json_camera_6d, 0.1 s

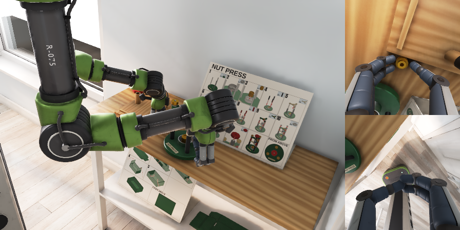R 78 132 894, -6 83 55, 26 55 -80, 0, tips 0 -4 128, 12 4 130, -12 5 130. L -61 35 1315, -6 84 54, 35 -49 80, 31, tips 0 24 146, 12 -23 146, -12 -24 146. Base. Camera 770, 7 -84 -55
{"right": {"position": [0.078, 0.132, 0.894], "rotation": [0.964, -0.092, 0.251, 0.260, 0.546, -0.797], "gripper": 0.000, "thumb": [0.000, -0.004, 0.128], "index": [0.012, 0.004, 0.130], "middle": [-0.012, 0.005, 0.130]}, "left": {"position": [-0.061, 0.035, 1.315], "rotation": [-0.935, -0.241, 0.260, 0.349, -0.493, 0.797], "gripper": 0.031, "thumb": [0.000, 0.024, 0.146], "index": [0.012, -0.023, 0.146], "middle": [-0.012, -0.024, 0.146]}, "base": [0.000, 0.000, 0.000]}

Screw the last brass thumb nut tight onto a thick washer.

{"right": {"position": [0.078, 0.132, 0.894], "rotation": [0.964, -0.091, 0.251, 0.259, 0.546, -0.796], "gripper": 0.000, "thumb": [0.000, -0.004, 0.128], "index": [0.012, 0.004, 0.130], "middle": [-0.012, 0.005, 0.130]}, "left": {"position": [-0.062, 0.039, 1.318], "rotation": [-0.935, -0.241, 0.260, 0.349, -0.493, 0.797], "gripper": 0.031, "thumb": [0.000, 0.024, 0.146], "index": [0.012, -0.023, 0.146], "middle": [-0.012, -0.023, 0.146]}, "base": [0.000, 0.000, 0.000]}
